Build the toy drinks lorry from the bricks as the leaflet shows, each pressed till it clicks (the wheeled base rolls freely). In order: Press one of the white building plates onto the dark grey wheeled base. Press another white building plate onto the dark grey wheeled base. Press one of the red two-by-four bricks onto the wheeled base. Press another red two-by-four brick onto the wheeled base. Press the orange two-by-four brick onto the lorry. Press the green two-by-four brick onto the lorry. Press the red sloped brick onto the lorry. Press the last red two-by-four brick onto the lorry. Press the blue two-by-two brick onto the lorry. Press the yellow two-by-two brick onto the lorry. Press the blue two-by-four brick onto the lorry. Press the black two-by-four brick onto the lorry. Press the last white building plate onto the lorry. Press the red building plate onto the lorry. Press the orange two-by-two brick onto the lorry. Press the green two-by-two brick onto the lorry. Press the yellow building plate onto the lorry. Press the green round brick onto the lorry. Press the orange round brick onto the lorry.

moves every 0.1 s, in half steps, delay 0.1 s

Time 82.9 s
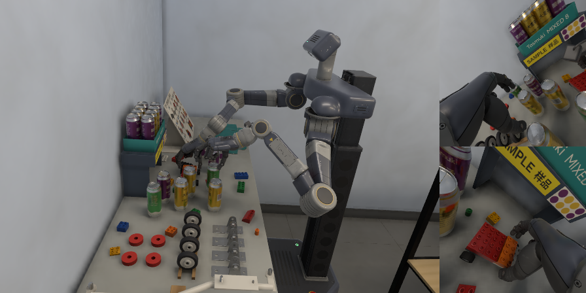C524 R475667564499600501400499501074t515502624i524590625m506591625r490540563l478540556e527606638 L497633505463593500593537501073t515497624i524409625m506409625r490460566l479461559e588637458

R502480502r500500502e498482498
R502492502r500500502e500496500
Rr500500502l500500502e500502498
hold
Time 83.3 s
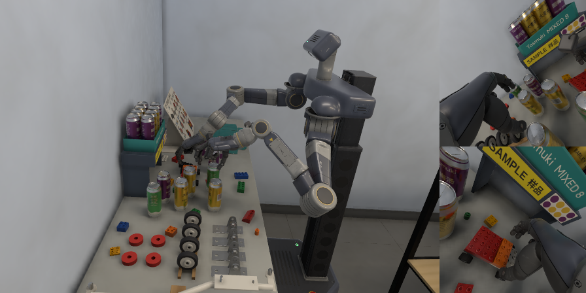C524 R475664564499600501400499501073t515502624i524590625m506591625r490540565l478540558e526603638 L498633505463593500593537501073t515497624i524409625m506409625r490460566l479461559e588637458

R502496502t500499500i500502500m500502500
R504472502500492500500l501500501
R508446499500482500500
R526428496498466500500
